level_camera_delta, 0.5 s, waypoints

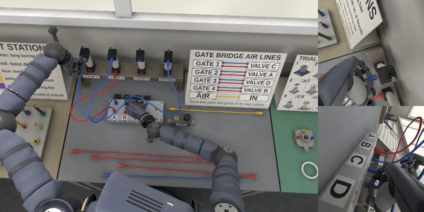R -115 1133 522, 5 41 91, -99 -6 8, 1, tips 16 35 106, 18 57 108, 6 45 63, -10 43 55, -22 42 50. L -327 961 628, 65 66 38, 70 -71 3, 0, tips 16 -38 105, 18 -61 107, 7 -45 63, -10 -42 56, -22 -42 51. Base. Camera 1191, 0 92 40, 100 0 0

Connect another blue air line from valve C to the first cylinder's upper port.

R504515500499500500499t505521487i504481488m500500500r500500500l500500500 L502496515501500500500t504485490i503517490m500500500r500500500l500500500 B500500500
